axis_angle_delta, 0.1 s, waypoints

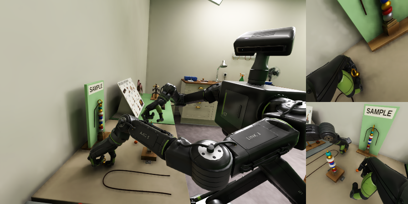R 449 -91 110, -5 51 -86, 99 10 0, 25, tips 16 19 107, 16 75 108, 6 44 74, -10 40 66, -22 39 60. L 655 96 -5, 0 0 -100, -100 -2 0, 11, tips 17 -28 106, 18 -65 107, 6 -43 70, -10 -41 62, -21 -39 57. Base. Camera 494 584 408, -5 -96 -26, -100 4 6

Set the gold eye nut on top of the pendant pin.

right position: 0.0 0.0 0.0; rotation: -0.39 -0.05 0.92 0.3; gripper: 2.5; thumb: 0.0 0.0 0.0; index: 0.0 0.1 0.0; middle: 0.0 0.0 0.0; ring: 0.0 0.0 0.0; little: 0.0 0.0 0.0
left position: 0.0 -0.1 0.0; rotation: -0.06 -0.25 0.97 0.9; gripper: 1.0; thumb: 0.1 0.0 0.0; index: 0.0 0.4 0.0; middle: 0.0 0.0 0.1; ring: 0.0 0.0 0.0; little: 0.0 0.0 0.0
base: 0.0 0.1 0.0
